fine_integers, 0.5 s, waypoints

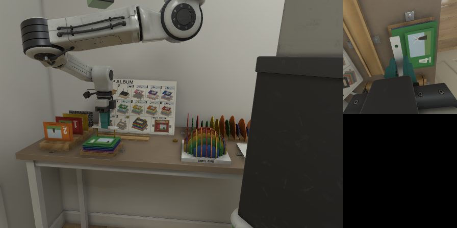R 712 132 75, 0 0 -100, -84 55 0, 17. Base. Camera -217 330 372, 84 -49 -25, -49 -87 4
71200,13180,7460,14898,-27646,0,1714,0,0,0

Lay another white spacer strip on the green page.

71154,13132,6936,14920,-27650,-10,1016,-3,2,-1
